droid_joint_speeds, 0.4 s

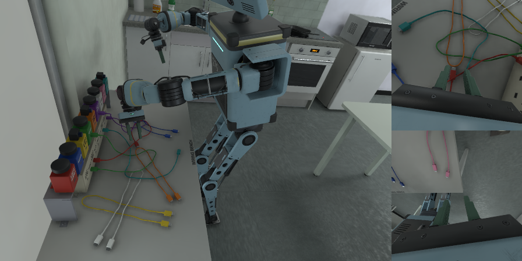R joints 89 82 -83 111 -71 93 -150, 312 -396 205, -32 27 -91, -6 -96 -27, 34. L joints 89 2 -111 58 -100 100 -15, 483 137 54, -16 58 -80, 96 27 0, 33. Torso joints 496. Base. Camera 471 1011 798, -23 -75 -62, -97 20 13

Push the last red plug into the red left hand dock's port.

[0.00, 0.00, 0.00, 0.00, 0.00, 0.00, 0.00, 0.69, -0.13, 0.01, -0.05, -0.10, -0.03, -0.07, 0.05, 0.78, 0.000, 0.000, 0.000, 0.000]
